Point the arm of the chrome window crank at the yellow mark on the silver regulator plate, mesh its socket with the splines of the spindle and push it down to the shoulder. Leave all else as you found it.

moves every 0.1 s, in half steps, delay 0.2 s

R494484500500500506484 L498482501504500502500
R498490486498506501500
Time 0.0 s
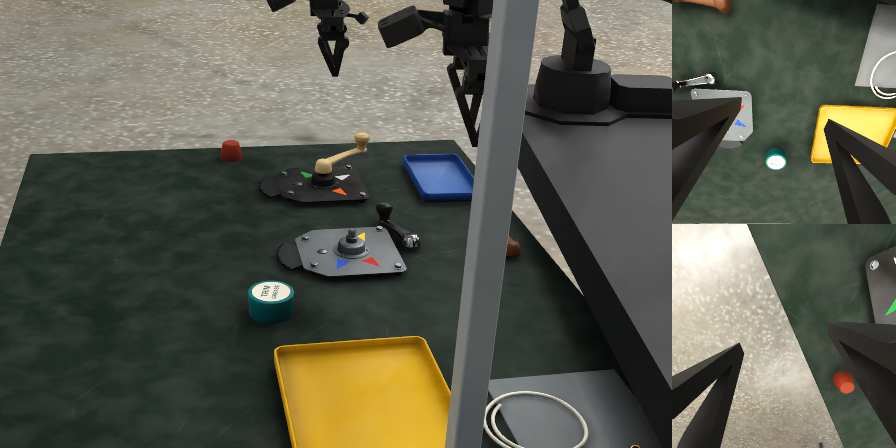C526 R501615642502600500501500400066 L541593502501600499500499400066

R506496464499516496500
R517502425499528490500
R529506383498538486500
R534504355497544484500
R536504343494546484500
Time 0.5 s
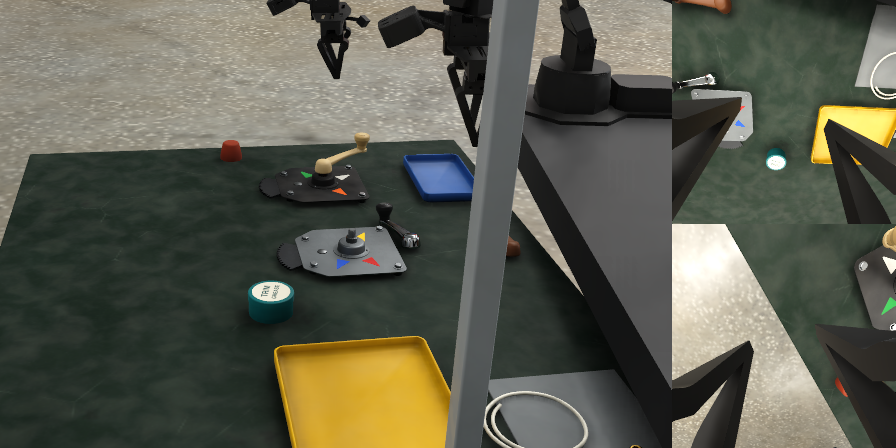C526 R503616636505600500489500401050 L542593502501600499500499400066

R535506344493546485500
R530506345491548487500
R530510345491548487500
R533512345490550488500
R536512345487548488500
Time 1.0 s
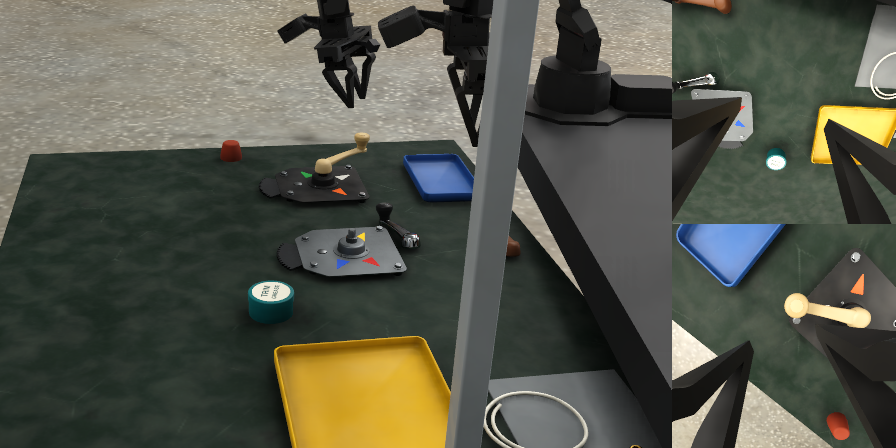C526 R511619605517598493455501411050 L542593502501600499500499400066

R533512345485550492500
R529512349484550493500
R526516349484550493500
R525522347481550493500
R526532346479548494500
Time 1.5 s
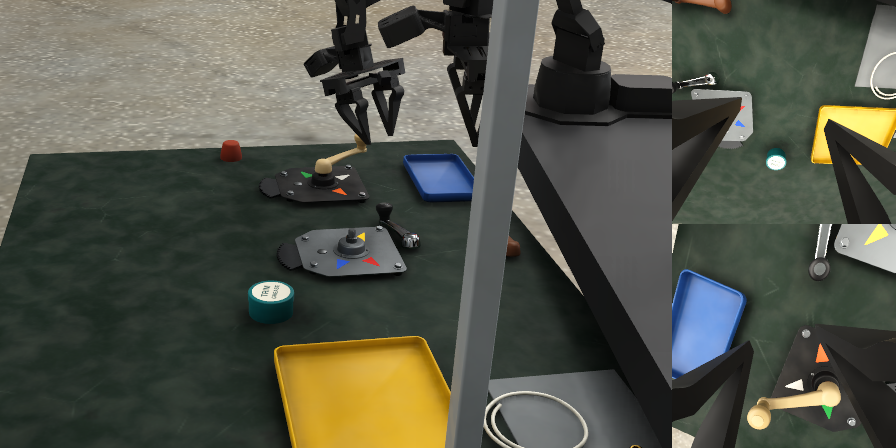C526 R521625573521595477424502436050 L542593502501600499500499400066

R522536360482544497500
R515538382483534499500
R505532414487524500500
R496524446
R491510468
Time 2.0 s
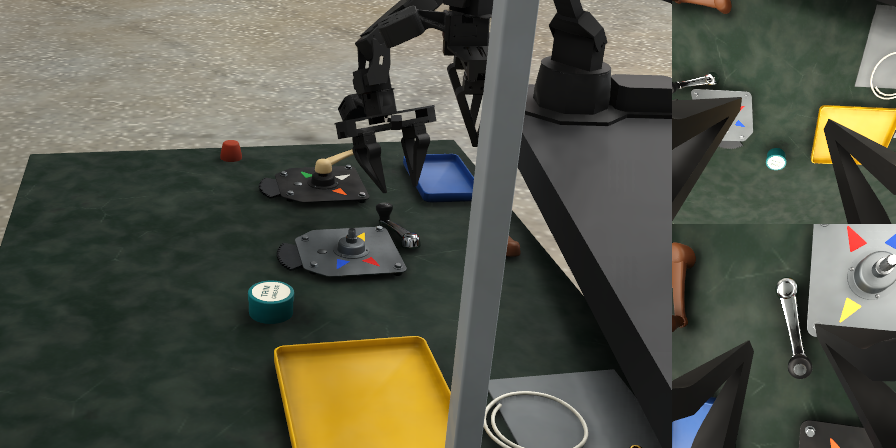C526 R526634550518592464409502458050 L542593502501600499500499400066

hold
R490490485
hold
hold
R494494490
R497508490495502504487
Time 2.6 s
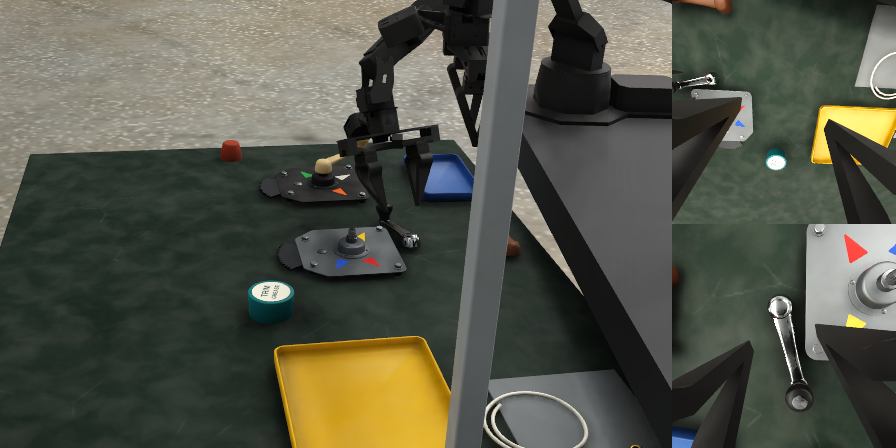C526 R527638546517591462408501462050 L542593502501600499500499400066

R499520490
R502530490495502504474
R505530490
R502528490497502503500
R499520490497502503500
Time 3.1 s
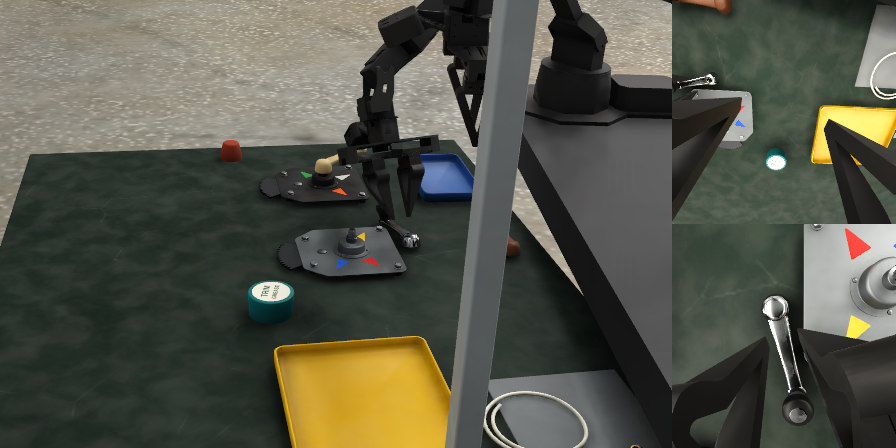C526 R527642545515591461407499462024 L542593502501600499500499400066

R497510490497502503500
R494500490
hold
hold
hold
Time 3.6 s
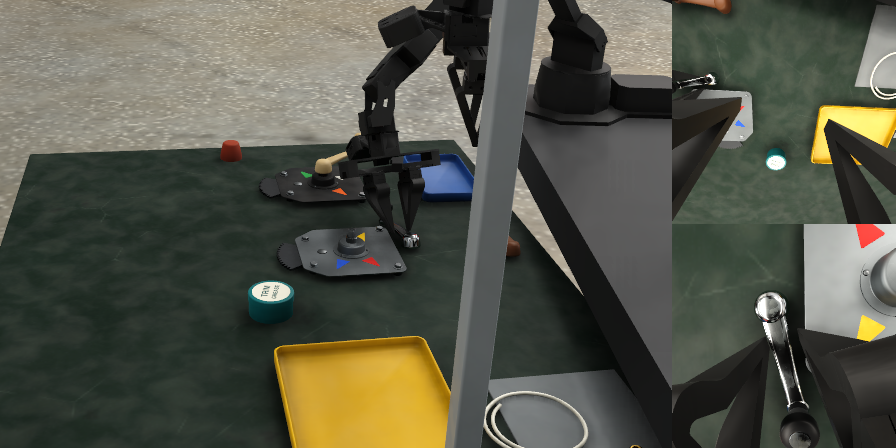C526 R527647544515591460407499463024 L542593502501600499500499400066

R494488490
R497490487
R500490484497502503497
R500494484
hold
R498496489
hold
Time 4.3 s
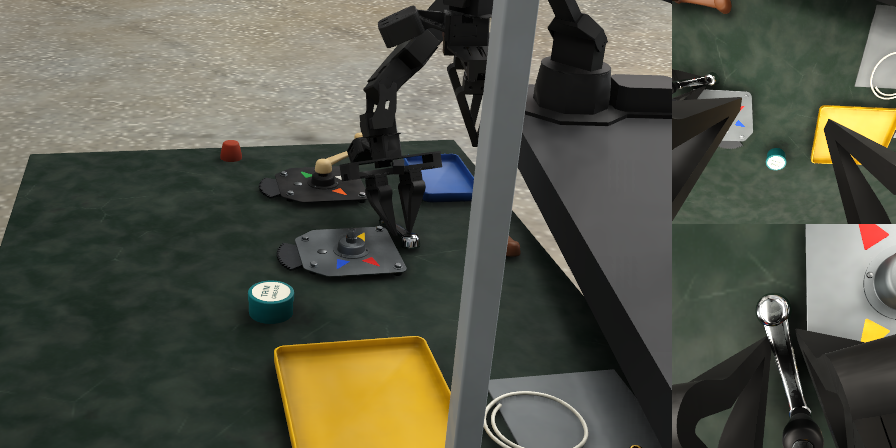C526 R527647543514591460407499464021 L542593502501600499500499400066

R496492493
R496490493497500503479
hold
hold
hold
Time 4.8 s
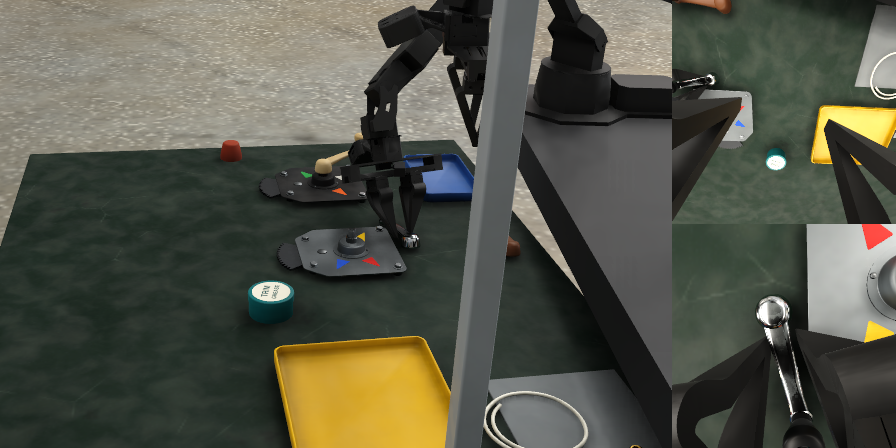C526 R527648543514591460407499464021 L542593502501600499500499400066

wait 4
R494458490495500504500
R490428488492502507500
R487400485495512507500
R480378480497524508500
R480378480504538507500
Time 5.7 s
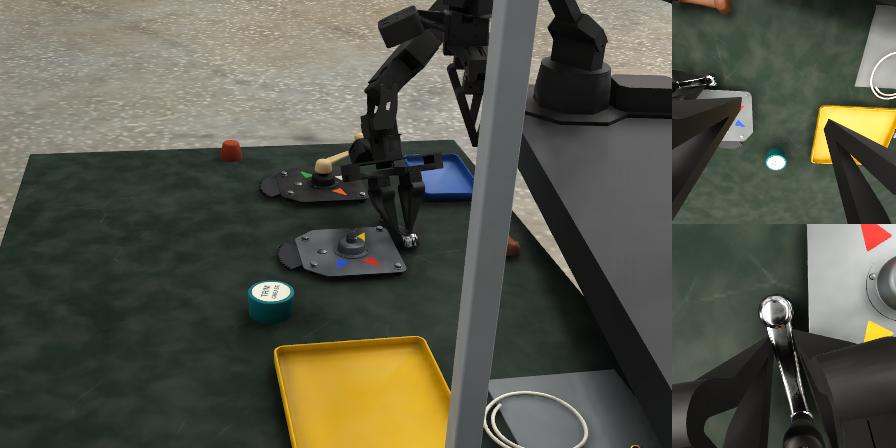C526 R527644543514590460406499466016 L542593502501600499500499400066

R479388479507548505500
R469394474510554505500
R453398467510556505500
R436412460511554504500
R425434456510552502500
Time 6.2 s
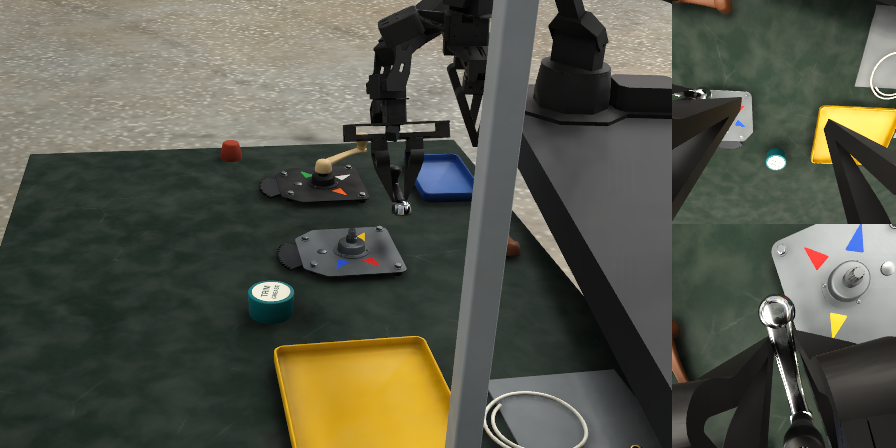C526 R524631541502594466400503502016 L542593502501600499500499400066

R429478461510544499500
R440512467507534499500
R455518475503520503500
R467514483
R481506490498502504500
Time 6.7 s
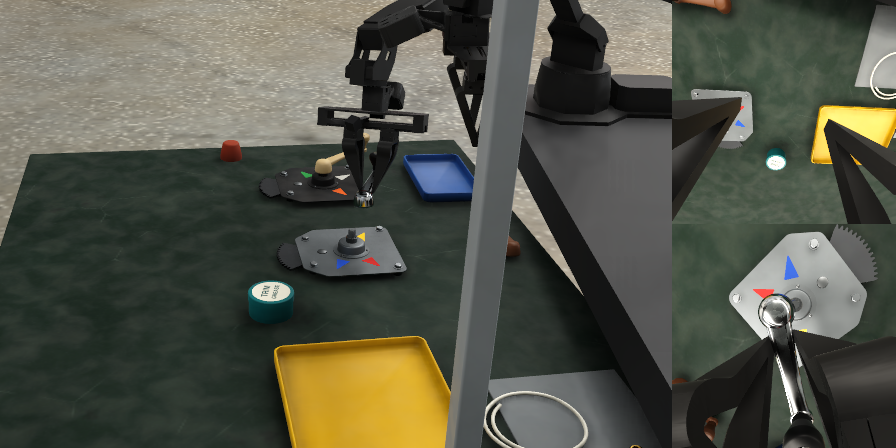C526 R513628535495596474405503531016 L542593502501600499500499400066

R486500493
R488494495
hold
hold
hold
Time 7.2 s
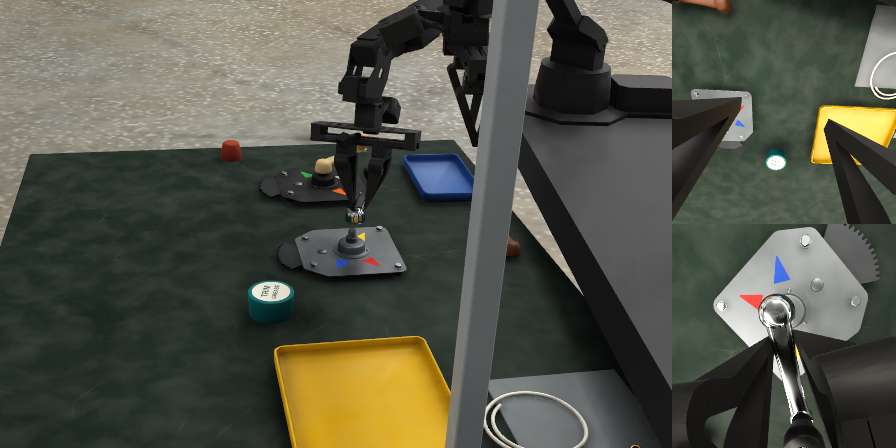C526 R511632534494597475406503533016 L542593502501600499500499400066

R492486497500502506500
R495488497502502506500
R496492498504504507500
R499496496502502506500
R499498496502500506500
R497498497501500504500
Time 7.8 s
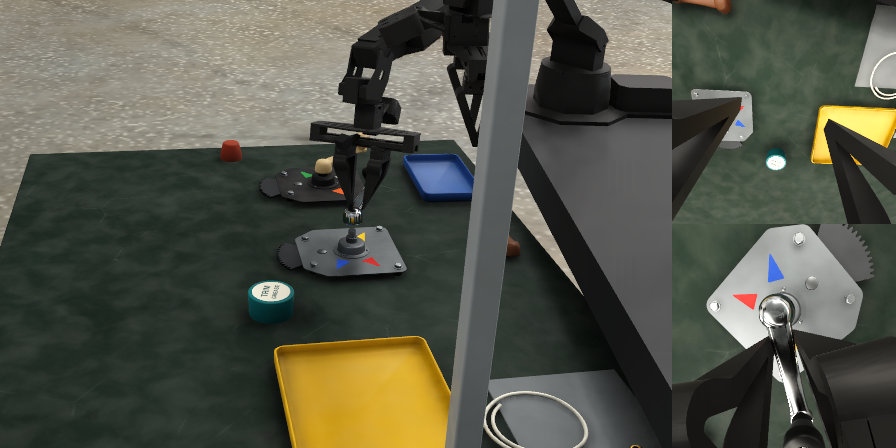C526 R510633535492597477406501535016 L542593502501600499500499400066

hold
R496492495
hold
hold
R498492494
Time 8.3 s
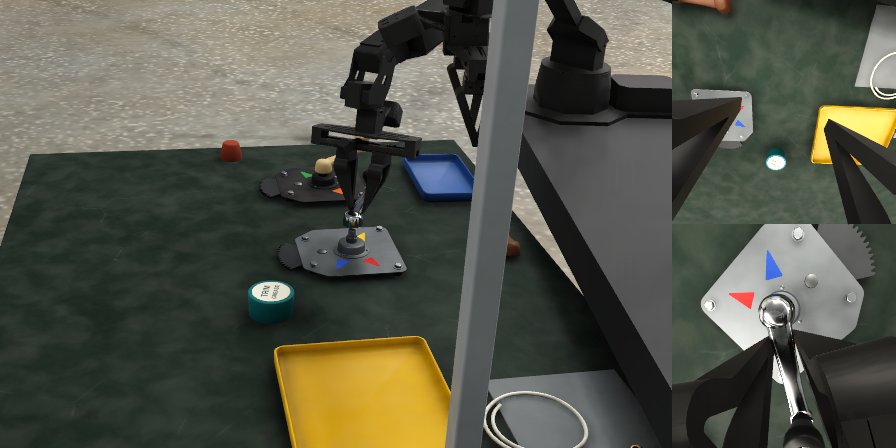C526 R511634535491597479406499534016 L542593502501600499500499400066

R498494494
R500498494498500501500
R500498494
R500498494
R498496494
R496496493
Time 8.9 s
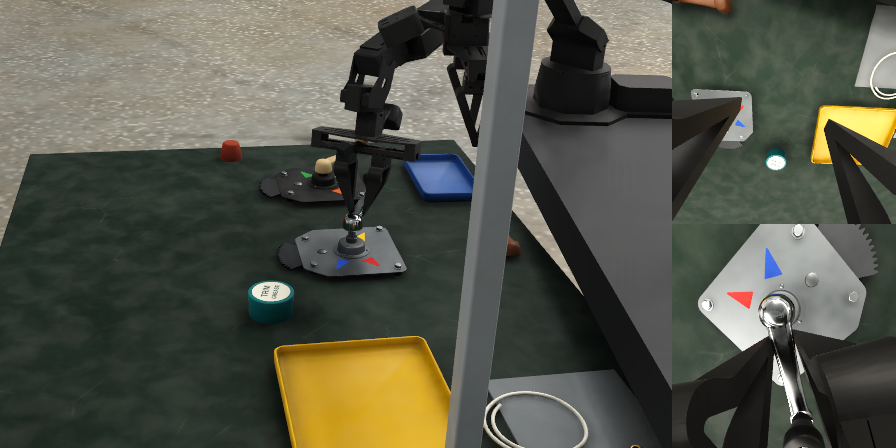C526 R511636535492597479406499535016 L542593502501600499500499400066

R496496493
hold
hold
hold
R498486489500498500500
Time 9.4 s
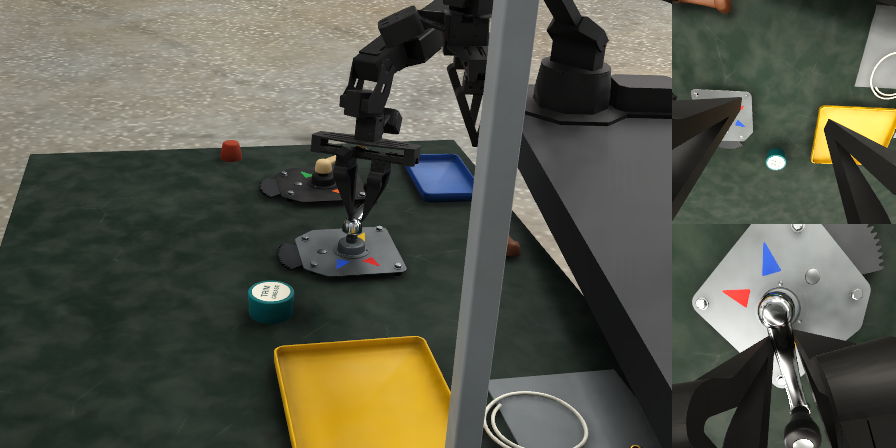C526 R511637535492598480406499535016 L542593502501600499500499400066

R497486487503500500500
R497488484
R499492480
R500496479497498503500
R502500477
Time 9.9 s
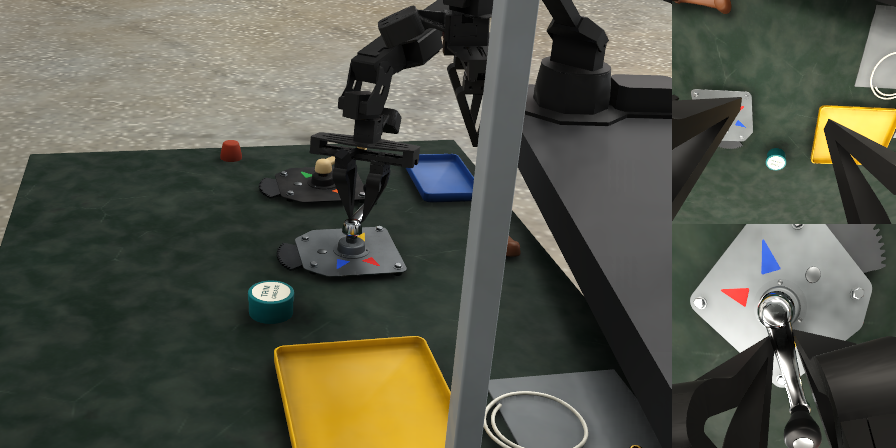C526 R511638535493598482406500535016 L542593502501600499500499400066

R505500478
hold
hold
R500484484
R497478490495500504521
R497476490
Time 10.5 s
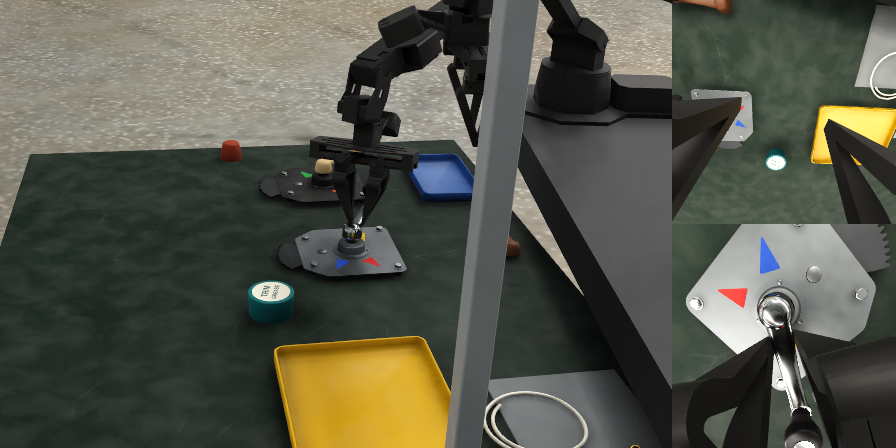C526 R510639535493598483406500535016 L542593502501600499500499400066

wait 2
R496472493
R495454497495502504500
R494432500494502505513
R497404505
R497376508
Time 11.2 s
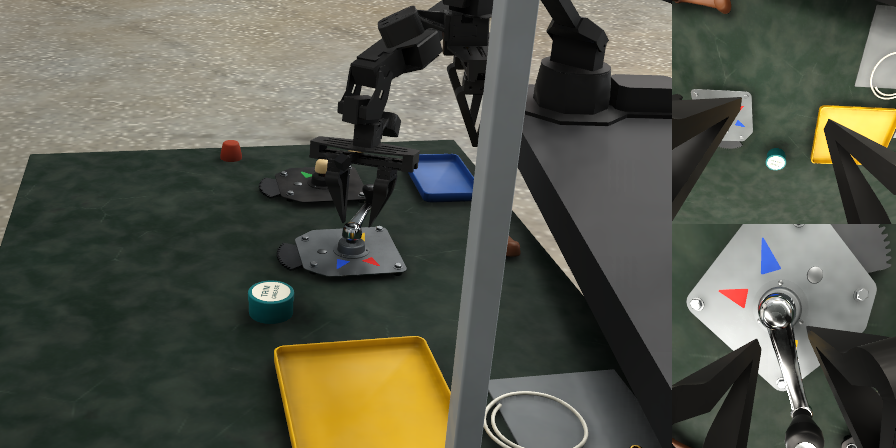C526 R511639535494598483406500535046 L542593502501600499500499400066

R502366514
R508368522
R516376528
R522382531
R525396532
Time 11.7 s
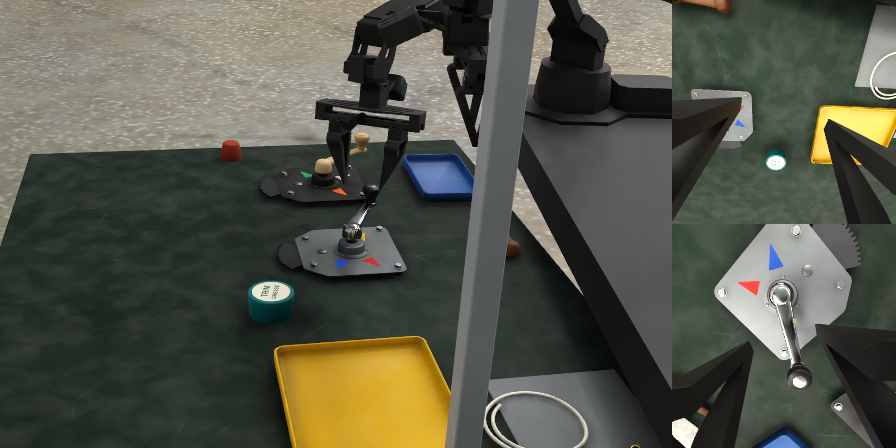C526 R513622539493598482406500535050 L542593502501600499500499400066

R523410527
R517430520497500505500
hold
hold
hold
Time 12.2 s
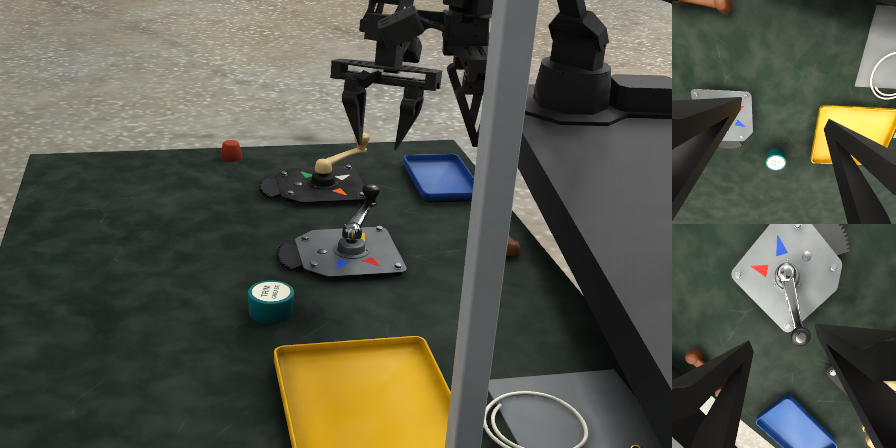C526 R517612544493598482406500535050 L542593502501600499500499400066

hold
R499462498494500505500
hold
hold
hold
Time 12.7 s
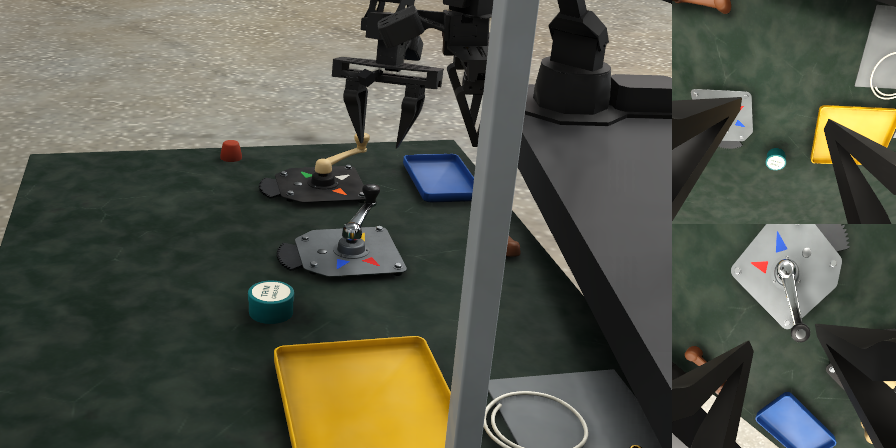C526 R518612544493598483406500535050 L542593502501600499500499400066

hold
hold
hold
hold
hold
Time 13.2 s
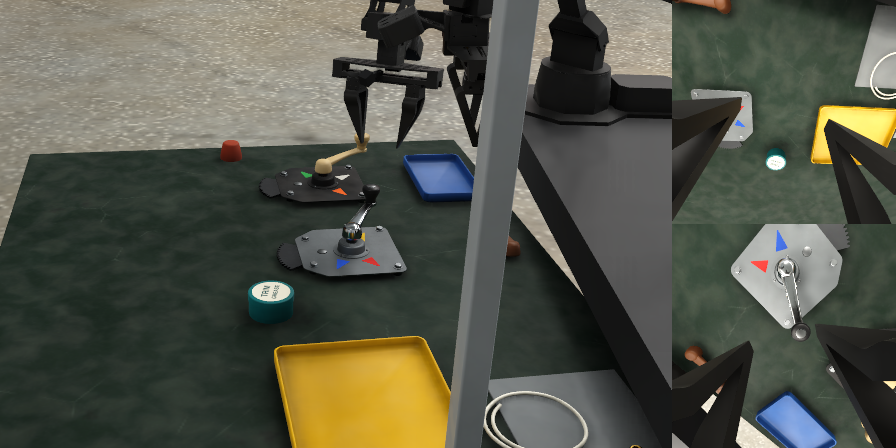C526 R518612544493598483406500535050 L542593502501600499500499400066

done
